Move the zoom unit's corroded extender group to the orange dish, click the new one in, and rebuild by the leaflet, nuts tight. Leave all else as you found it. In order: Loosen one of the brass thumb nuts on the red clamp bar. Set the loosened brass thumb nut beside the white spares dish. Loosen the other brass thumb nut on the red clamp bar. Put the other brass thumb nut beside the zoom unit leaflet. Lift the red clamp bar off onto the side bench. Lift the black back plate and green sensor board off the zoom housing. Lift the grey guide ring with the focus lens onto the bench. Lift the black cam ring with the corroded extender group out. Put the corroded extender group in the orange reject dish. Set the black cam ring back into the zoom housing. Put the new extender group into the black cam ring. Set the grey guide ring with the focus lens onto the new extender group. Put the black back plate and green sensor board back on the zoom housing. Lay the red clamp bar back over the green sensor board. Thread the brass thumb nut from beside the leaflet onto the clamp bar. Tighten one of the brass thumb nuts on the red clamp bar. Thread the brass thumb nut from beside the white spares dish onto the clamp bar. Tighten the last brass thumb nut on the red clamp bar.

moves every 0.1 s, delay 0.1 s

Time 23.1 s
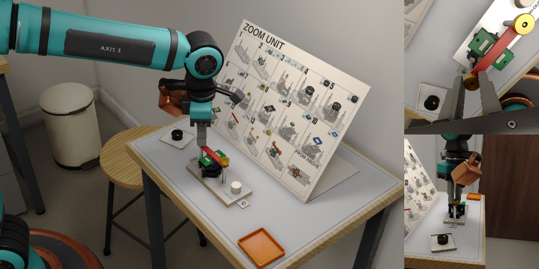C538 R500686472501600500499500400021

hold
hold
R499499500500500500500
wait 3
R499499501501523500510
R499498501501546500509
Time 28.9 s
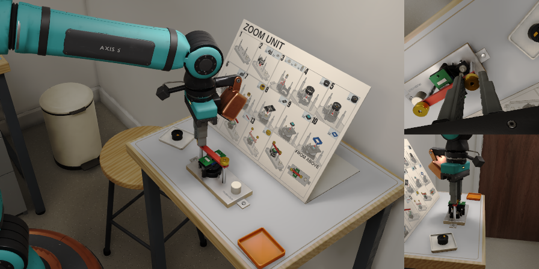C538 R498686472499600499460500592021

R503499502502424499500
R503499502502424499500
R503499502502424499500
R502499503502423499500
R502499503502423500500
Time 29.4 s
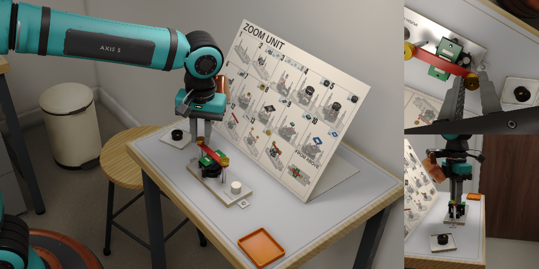C538 R499686472500600499401500512021

R501499503501423500500
R501499503501424500500
R501499503501424500500
R500499502501424500500
R500499502501428500500
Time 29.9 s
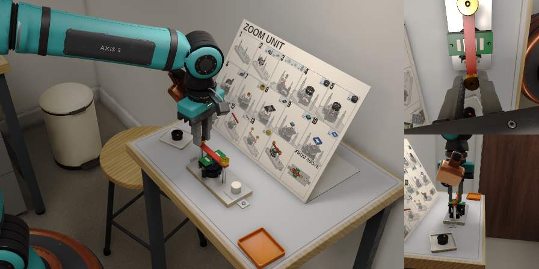C538 R499686472500600499440499420021

R500499502501447500500
R500499502501469500500
hold
hold
hold
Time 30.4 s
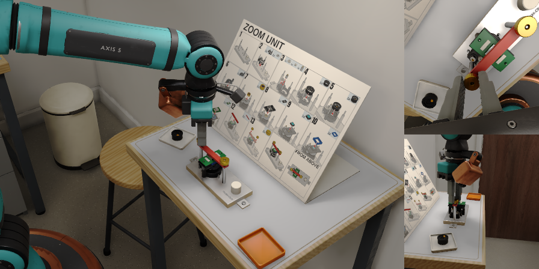C538 R499686472500600500501500400021

hold
R499499500500500500500
hold
hold
hold
R499499500500500500500
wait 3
R499499500500504500510
R499499500500522500509
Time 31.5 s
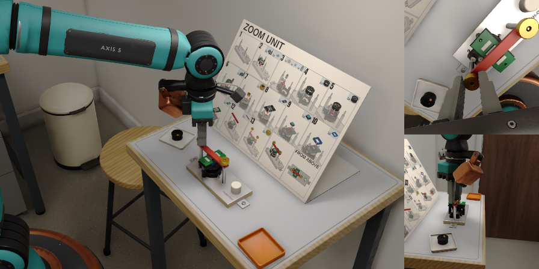C538 R499686472500600500504500400021

R499499501500542500500
R499498501500559499500
R499498501500569499500
R499498500501573499500
R499499500501575500500
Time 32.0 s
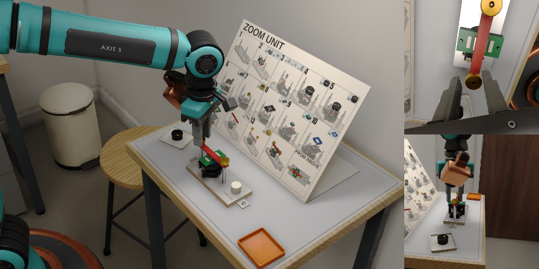C538 R500686472500600499451500413030

R499499500501576500500
R499499500500576500500
R499499500500577500500
R499499500500576499500
R499499500500576499500
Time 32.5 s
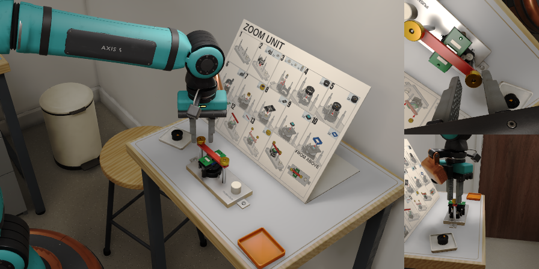C538 R500686473500600500400500497030

R499499500500576499500
R499498500500577500500
R499498500500577500500
R499499500500576500500
R498499500500575500500
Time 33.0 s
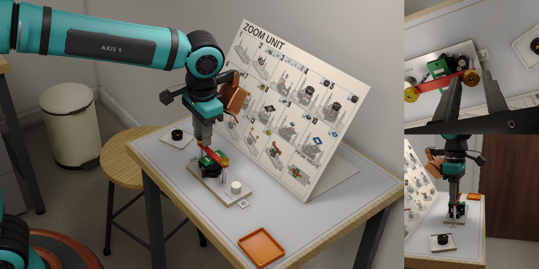C538 R500686473500600500457500590030

R498499500500557500500
R499499500500535499500
R499499500
hold
hold
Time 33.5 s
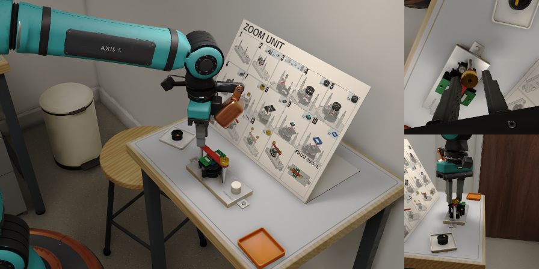C538 R500686473500600500516500599030

hold
R499498500500477500471
R499498500500454500500
R499498500500435500500
R499498501500427500500
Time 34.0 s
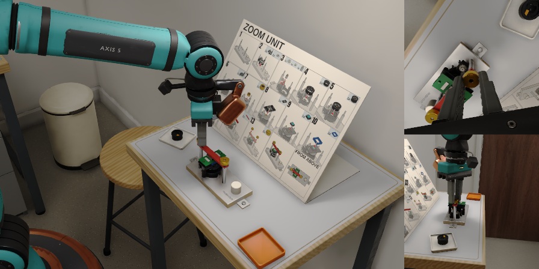C538 R500686472500600500489500599021

R499498500500424500500
R499498500500424500500
R500498500500424500500
R500498500500423500500
R500498499500423500500
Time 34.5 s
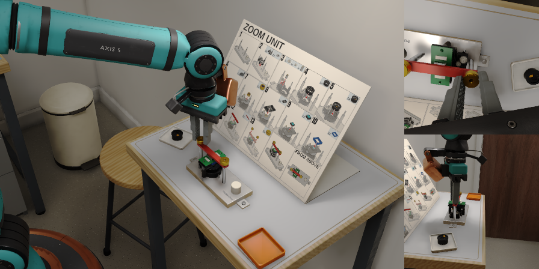C538 R499686473500600500414500552021

R501498499500423500500
R501498499500423500500
R502498499500423500500
R502497499500423500500
R502497499500424499500
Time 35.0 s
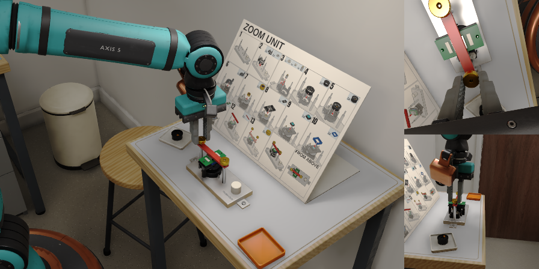C538 R499686473499600500418499443021

R502497499500424498500
R503496500500427498500
R503497500500446498500
hold
hold
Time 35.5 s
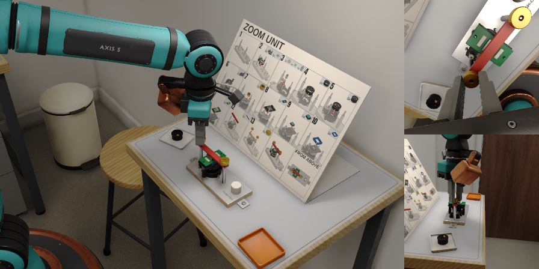C538 R499686472499600500496500400021

hold
hold
hold
R502491501
R502484501
R499478503501504499500
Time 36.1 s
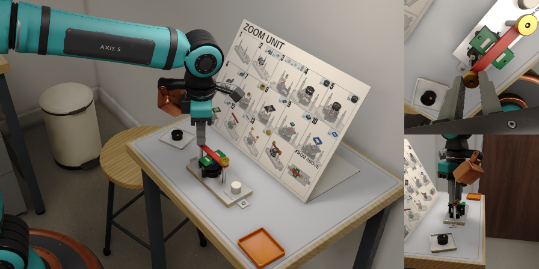C538 R499686472499600499503499400021

R495479507501511498500
R485494512500525499500
R477512516500540500500
R475531519500553500500
R476543518501561500500
